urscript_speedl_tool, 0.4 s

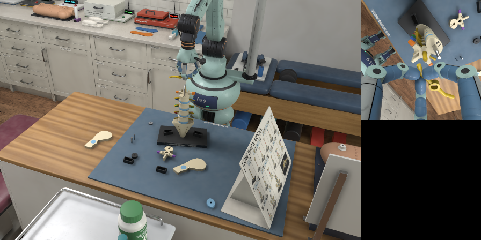R 50 723 1376, 0 100 1, -97 0 -25, 5, tips 0 -10 132, 10 5 132, -8 4 132. Base. Camera 1054, 2 57 82, 100 -3 0

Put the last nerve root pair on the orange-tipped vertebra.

speedl(in_tool([0.031, -0.052, 0.037, 0.09, -0.06, 0.02]), a=5)
rq_move(255)
set_thumb([0.000, 0.000, 0.000])
set_index([0.000, 0.000, 0.000])
set_middle([0.000, 0.000, 0.000])
set_base([0.000, 0.000, 0.000])
